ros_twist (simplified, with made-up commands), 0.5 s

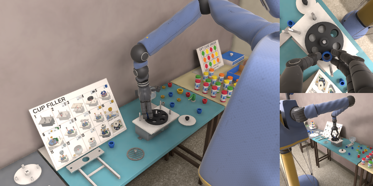R 665 -112 146, -10 -9 -99, -70 71 1, 27, tips 0 -26 176, 15 23 178, -15 23 178. Base. Camera -128 696 961, 62 -59 -52, -69 -72 -1

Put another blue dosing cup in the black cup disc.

twist: {linear: {x: 0.001, y: -0.003, z: 0.033}, angular: {x: 0.00, y: 0.00, z: 0.00}}
gripper: {position: 0.033}
thumb: {thumb_x: 0.000, thumb_y: -0.004, thumb_z: 0.000}
index: {index_x: 0.000, index_y: 0.008, index_z: 0.000}
middle: {middle_x: 0.000, middle_y: 0.009, middle_z: 0.000}
cmd_vel: {linear: {x: 0.000, y: 0.000}, angular: {z: 0.000}}
